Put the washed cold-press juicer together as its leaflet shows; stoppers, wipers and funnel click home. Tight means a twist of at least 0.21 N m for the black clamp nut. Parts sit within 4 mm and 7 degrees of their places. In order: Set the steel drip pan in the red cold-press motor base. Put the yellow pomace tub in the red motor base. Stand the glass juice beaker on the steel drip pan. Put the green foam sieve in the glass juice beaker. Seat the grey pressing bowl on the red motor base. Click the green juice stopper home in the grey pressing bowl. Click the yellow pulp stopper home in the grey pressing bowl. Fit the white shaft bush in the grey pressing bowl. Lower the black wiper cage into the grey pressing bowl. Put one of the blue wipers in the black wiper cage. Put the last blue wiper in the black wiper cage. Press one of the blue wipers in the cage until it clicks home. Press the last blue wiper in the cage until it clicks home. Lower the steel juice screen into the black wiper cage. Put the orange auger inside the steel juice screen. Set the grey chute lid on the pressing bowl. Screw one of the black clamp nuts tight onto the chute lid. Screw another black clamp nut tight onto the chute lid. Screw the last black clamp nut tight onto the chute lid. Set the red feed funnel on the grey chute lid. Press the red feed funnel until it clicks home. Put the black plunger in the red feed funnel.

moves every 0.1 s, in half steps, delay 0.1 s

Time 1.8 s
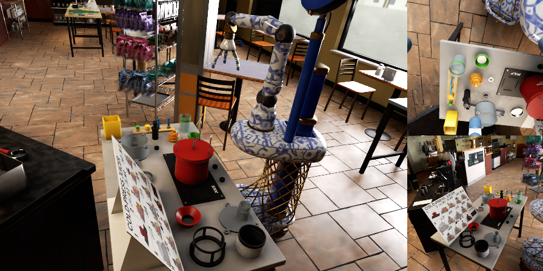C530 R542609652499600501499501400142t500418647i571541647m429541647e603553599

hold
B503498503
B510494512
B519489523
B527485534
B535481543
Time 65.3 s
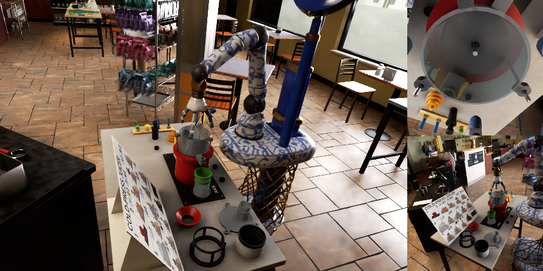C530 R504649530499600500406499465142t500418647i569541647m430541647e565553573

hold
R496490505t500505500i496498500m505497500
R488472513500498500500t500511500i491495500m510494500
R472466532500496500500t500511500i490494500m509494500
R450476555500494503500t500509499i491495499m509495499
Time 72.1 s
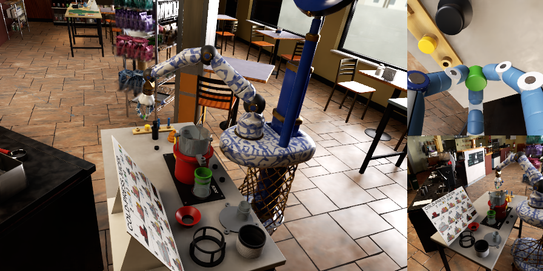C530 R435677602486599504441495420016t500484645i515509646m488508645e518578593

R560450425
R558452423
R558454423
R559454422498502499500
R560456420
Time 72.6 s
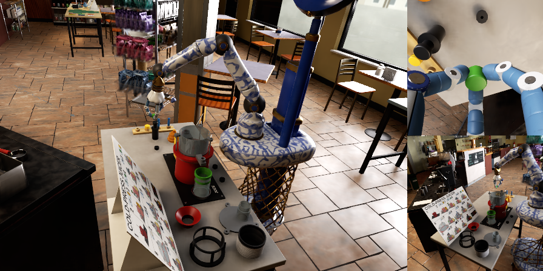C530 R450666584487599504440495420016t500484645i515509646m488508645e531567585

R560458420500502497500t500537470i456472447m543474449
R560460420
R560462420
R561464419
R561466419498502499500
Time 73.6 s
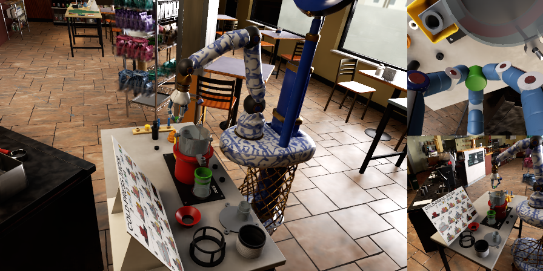C530 R484646540487599504437495422016t500484645i515509646m488508645e559555573

R564488415498502499500
R563494417
R563502417
R563514420
R560534425
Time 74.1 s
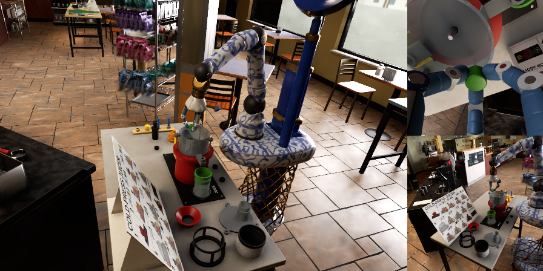C530 R502644517488599504437495423016t500484645i515509646m488508645e563554570

R552552431498502499500
R538564451
R524568470
R512554487e470512483
R504534495
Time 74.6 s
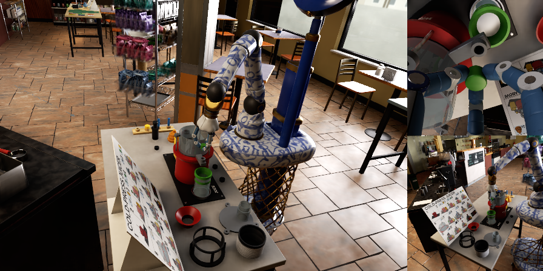C530 R515660501488599504436495423016t500484645i515509646m488508645e555558561

R499516502
hold
R500500500i456473445
hold
R500502500
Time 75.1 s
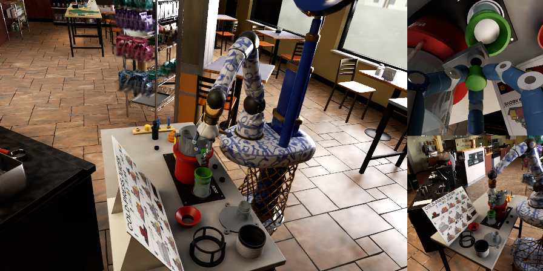C530 R515663500488599503436495423016t500484645i515509646m488508645e553558560

R499510502498500499500
R500520503497500498500
R502526501
R500528500
R500528500
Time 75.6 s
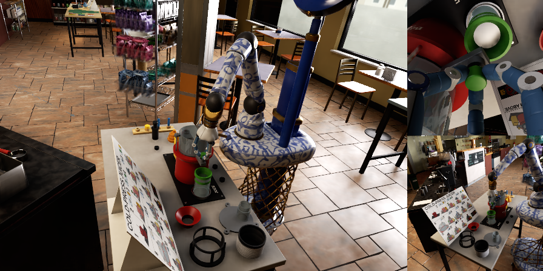C530 R515668501489599502436495424016t500484645i515509646m488508645e552559560

R500526500
R500528500t500538469i456474449m543474448
R499530502
R499532502t500538470i456474451m543474449
R499532502501500498500
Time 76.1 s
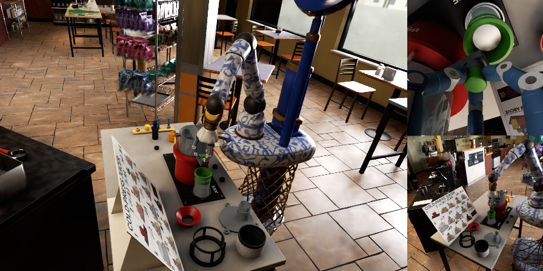C530 R515670500489599501436494423016t500484644i514510644m488508645e550560558

hold
hold
R499518502
R497504500
R499496502
R500490500
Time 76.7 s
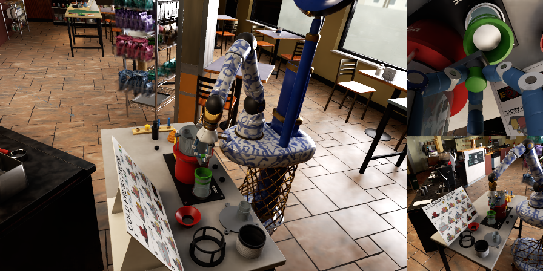C530 R515669500490599502436495423016t500484644i514509645m488508645e551560559

R500490500
hold
hold
hold
R500502500t500522487i472483480m528484479
R500504500t500499500i499500500m501500500
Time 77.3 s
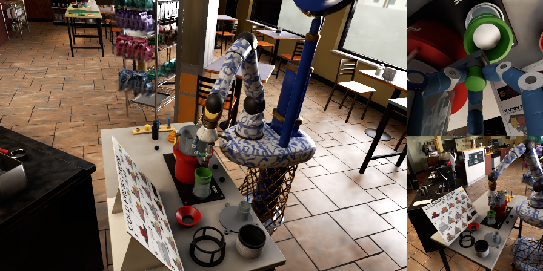C530 R515668500490599501436495423016t500484644i514509645m488508645e551559559

Ri500501500m499500500
R499496502t500499500i500501500m499500500
R499478502t500499499i500500499m499500499
R499456502t500498499i501500499m499500499
R497434508t500490501i508504500m490506500
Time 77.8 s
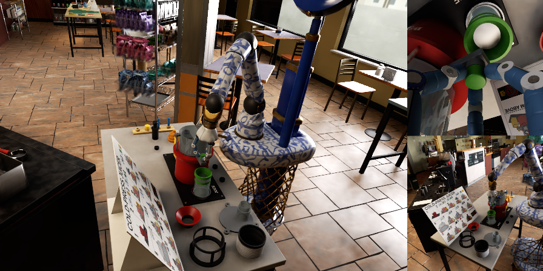C530 R515665500490599502436495423022t500481644i517511646m485509646e553558561

R490422517500502500500t500486502i512506501m486508501
R476424540500506500500t500489502
R462434559498508499500t500494501
R452450574498510499500i503501500
R447468583501514498500
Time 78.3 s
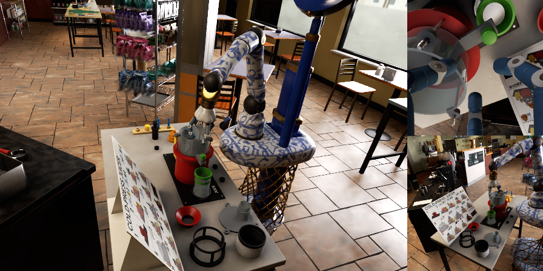C530 R508646511490599501433493426049t500467646i528517646m472516646e564554570

R446484585501516498500t500499500
R445494586498516499500
R443502589498518499500
R444506588498520499500
R443510585500520500500
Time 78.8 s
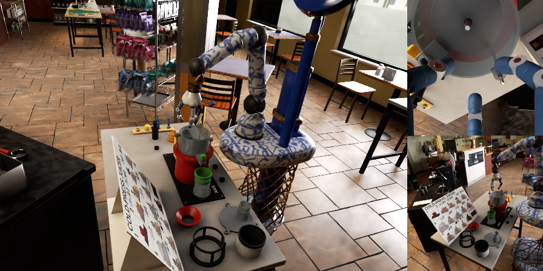C530 R493643535492600501422494438051t500466646i529517646m471517646e564554574

R445514586501520498500
R445518586500522497500
R445522586498522499500
R445524586500522500500
R446526585500522500500
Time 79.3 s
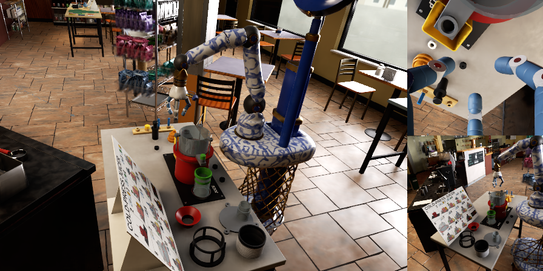C530 R478648559494600501411495455051t500466646i529517646m471517646e553556577

R446528585498522499500
R447530583498522499500
R447534583500522500500
R446536582500520500500
R447538580500520500500
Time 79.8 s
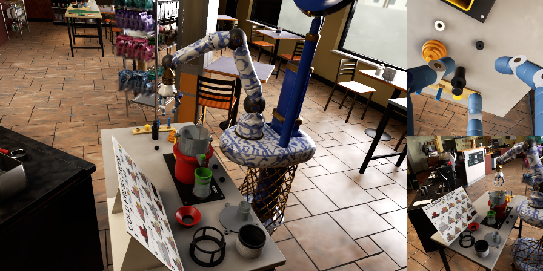C530 R463657582496600500403496475051t500466646i529517646m471517646e538562583

R450540580500520500500
R450542580500518500500
R448544579500518500500e445548539
R449548577501518498500
R452550576500516500500
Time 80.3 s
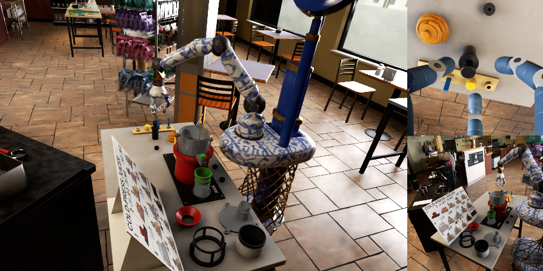C530 R450667602498600500400498491051t500466646i529517646m471517646e525572590

R453554572500512500500
R453558572502512501500
R455564569502512501500
R458568561500510500500
R464572553500506500500
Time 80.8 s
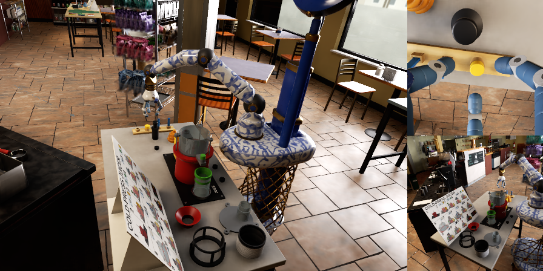C530 R436684624500600500400500505051t500466646i529517646m471517646e508596603

R471572541500504503500
R484560523500504503500
R493542510
R496520502
hold
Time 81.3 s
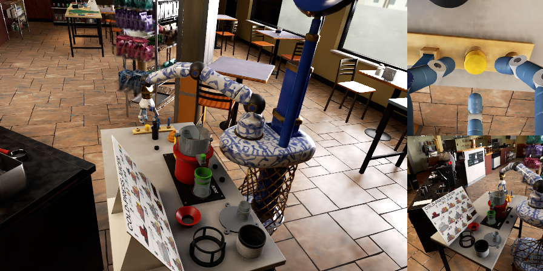C530 R431700632500600500400500508051t500466646i529517646m471517646e503609607

hold
hold
hold
R501516498
R501534498
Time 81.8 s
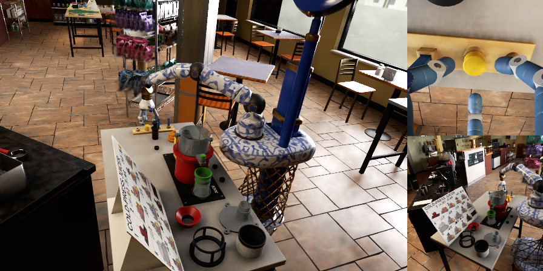C530 R431700632499600500400499508051t500466646i529517646m471517646e503610607

R500538500
R500532500
R500520500
hold
hold
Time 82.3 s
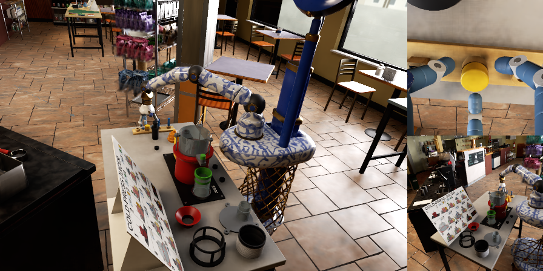C530 R431709632499600500400499508051t500466646i529517646m471517646e502614607

hold
Rt500504500i496498500m504498500
hold
Rt500504500i496498500m504498500
Rt500504500i496498500m504498500
Rt500504500i496498500m504498500
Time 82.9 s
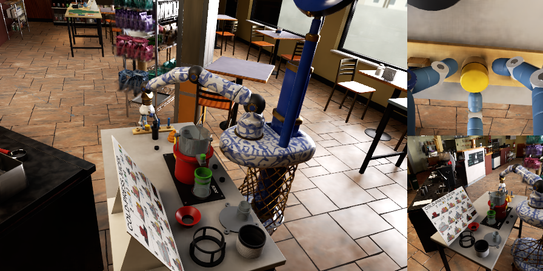C530 R431708632499600500400499508043t500470646i526515646m475515646e502613607

Rt500504500i496498500m504498500
Rt500504500i496498500m504498500
Rt500504500i496498500m504497500
Rt500504500i496498500m504497500
Rt500504500i496497500m504497500
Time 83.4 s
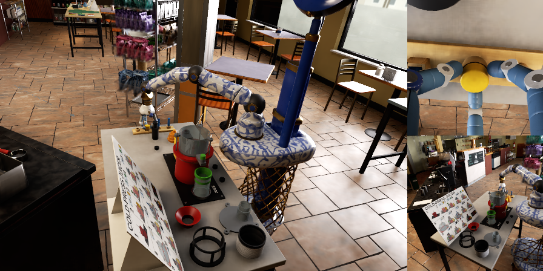C530 R431708632499600500400499508031t500476646i520512646m480512646e502613607

Rt500507497i490494495m510494495
Rt500524487i470482479m530483479
Rt500538473i457475457m543475456
Rt500541468i455474450m546474449
R500488500t500540469i455474451m545473450
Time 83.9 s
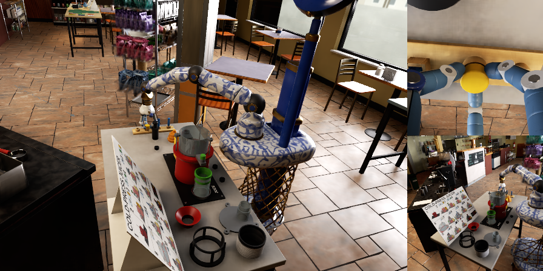C530 R431708632499600500400499508025t500479645i517510645m483510645e502613607

R500466500t500539470i455474452m544473451
R505442496t500538471
R510420490m544472451
R518412478
R529412467
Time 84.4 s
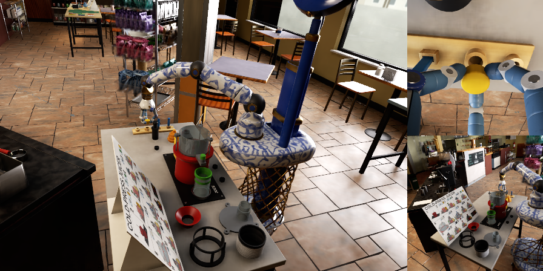C530 R432697631499600500400499508024t500480645i517510645m483511645e504605606

R540420455501498498500
R547428445
R552438439498498499500
R557444435498498499500
R558452431
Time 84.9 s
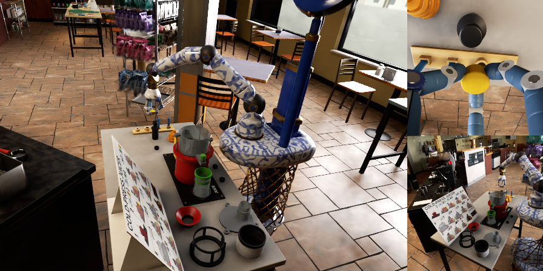C530 R443676618498600501400498507024t500480645i517510645m483511645e516582597

R560460427500498497500
R563466427500496497500
R564470425
R565474424498498499500
R565480424498496499500
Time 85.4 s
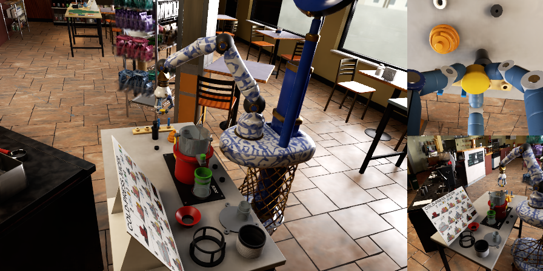C530 R460665599498600501400498505024t500480645i517510645m483511645e532566587

R565486424
R566490422498496496500
R566492422
R565496424500498497500
R562502424
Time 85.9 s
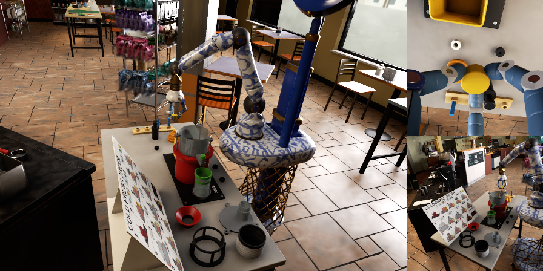C530 R479662575499600500400499502024t500480645i517510645m483511645e551557579

R560508427498498499500
R551510440
R537508460498498499500
R520506475
hold
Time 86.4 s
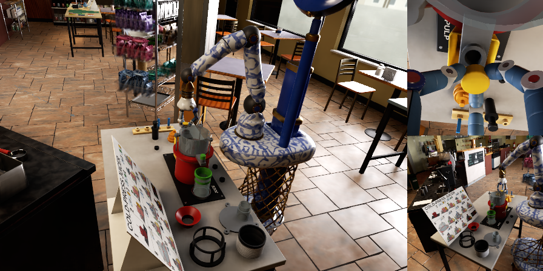C530 R492663560499600500400499500024t500480645i517510645m483511645e558555576

hold
hold
hold
R503512500i455475452m544471451
R503522500
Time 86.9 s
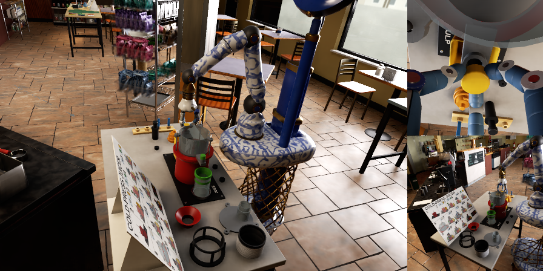C530 R493664559499600499400499500024t500480645i517510645m483511645e558555576

R500526500
R500526500
R500524500
R500524500
R500528500498500499500i456473453m545473452
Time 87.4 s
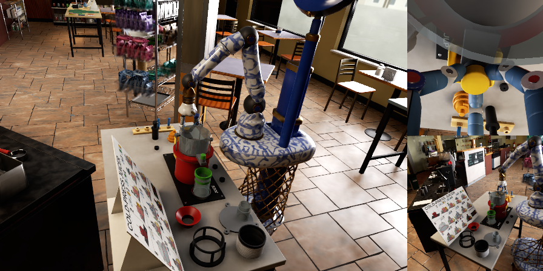C530 R494670559499600499400499500024t500480644i516511644m483511645e554556575

R500532500
R502534501
R502536501
hold
R496502499500500500500
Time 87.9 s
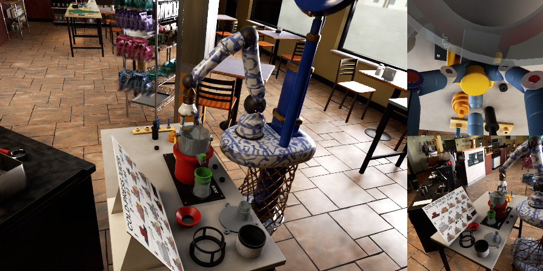C530 R493670559498600498400498500023t500480644i516510644m483511644e555556576

hold
hold
hold
hold
R500502500
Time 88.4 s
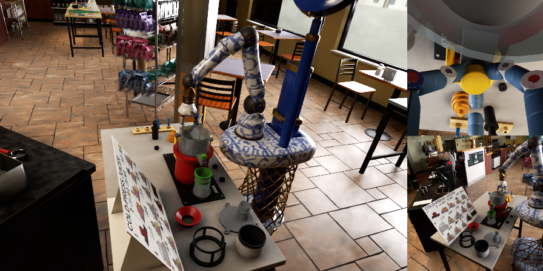C530 R493669559498600498400498500024t500480644i517510645m484511644e555556576

R500500500
hold
R503496500501500498500
R504494501i455475452
R503494500500498497500
hold
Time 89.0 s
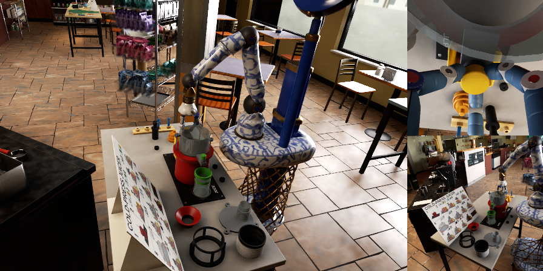C530 R494669559500600499400500500024t500480644i517510645m483511645e555556576

R500498500500500500500
hold
hold
R500502500t500531481i462478467m537477468
R500504500t500512495i485491492m515491492
